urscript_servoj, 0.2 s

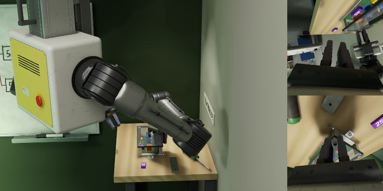R joints 50 13 -76 94 51 -95 -27, 443 17 67, 0 0 -100, -98 -20 0, 15. L joints 9 57 -40 132 70 -54 -63, 324 166 123, 10 -69 -72, 91 -23 35, 15. Torso joints 456. Base. Camera -624 -1296 884, 56 75 -34, 80 -61 -2
servoj([0.8669, 0.2247, -1.3186, 1.6369, 0.8865, -1.6651, -0.4785]) # right
rq_move(215) # right
servoj([0.1633, 1.0003, -0.6938, 2.2991, 1.2270, -0.9475, -1.1050]) # left
rq_move(213) # left
set_torso([0.456])
set_base([0.000, 0.000, 0.0000])

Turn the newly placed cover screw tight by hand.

servoj([0.9347, 0.2401, -1.4038, 1.6398, 0.9527, -1.6045, -0.9064]) # right
set_base([0.000, 0.000, 0.0002])
